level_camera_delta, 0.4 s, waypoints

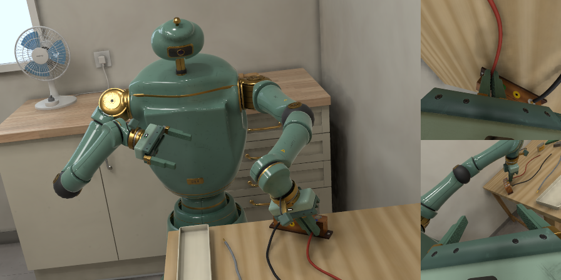R -149 533 1363, 91 27 -31, -39 36 -85, 110. L 183 679 1098, 47 87 14, -80 36 47, 5. Camera 708, -4 35 94, 99 11 0

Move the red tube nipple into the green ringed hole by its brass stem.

R499500499 L490501484499500501495
